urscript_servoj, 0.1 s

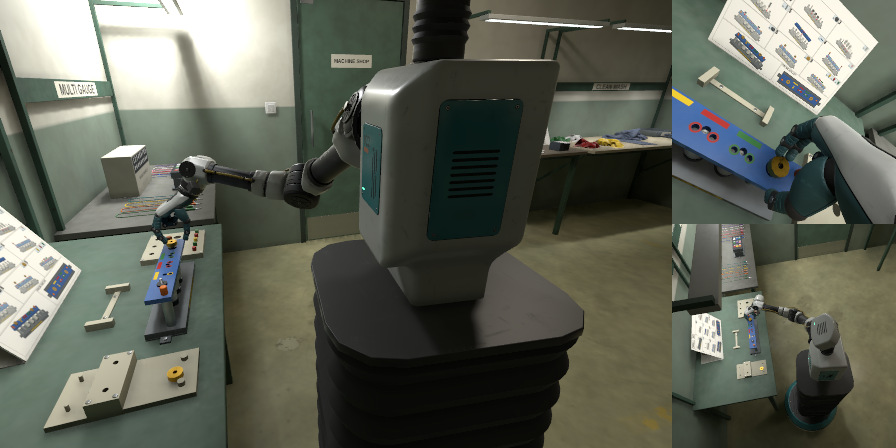R joints 24 49 72 57 -67 -21, 505 -564 141, 0 0 -100, 100 9 0, 41, tips 15 19 125, 24 73 125, 6 76 126, -10 40 66, -21 39 60. Torso joints 459. Base. Camera 198 423 555, -16 -91 -38, -98 18 0
servoj([0.4198, 0.8547, 1.2510, 0.9958, -1.1618, -0.3589])
rq_move(146)
set_thumb([0.015, 0.019, 0.125])
set_index([0.024, 0.073, 0.125])
set_middle([0.006, 0.076, 0.126])
set_ring([-0.010, 0.040, 0.066])
set_little([-0.021, 0.039, 0.060])
set_torso([0.459])
set_base([0.000, 0.000, 0.0000])

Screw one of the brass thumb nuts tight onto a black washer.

servoj([0.4624, 0.8390, 1.2196, 0.9771, -1.1831, -0.3761])
rq_move(163)
set_thumb([0.015, 0.020, 0.124])
set_index([0.024, 0.071, 0.126])
set_middle([0.006, 0.071, 0.125])
set_little([-0.021, 0.039, 0.059])
set_base([0.000, 0.000, -0.0003])
